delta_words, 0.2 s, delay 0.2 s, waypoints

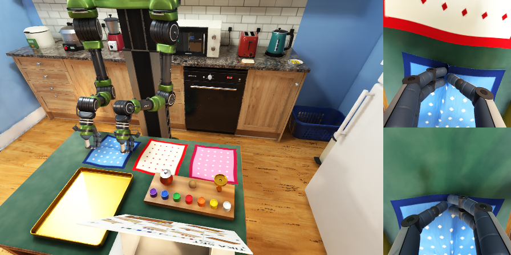R -525 719 725, 0 100 2, 15 -2 99, 0, tips 0 -7 142, 12 9 144, -12 9 144. L -337 719 693, 0 100 1, -15 1 -99, 0, tips 0 7 142, 12 -9 144, -12 -9 144. Base. Camera 1534, 0 63 78, 100 0 0

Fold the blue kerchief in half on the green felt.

R right 0 open 16t500490504i500507503m500507503 L away 1 tipaway 0 open 17t500511504i500492503m500493502 B500500500
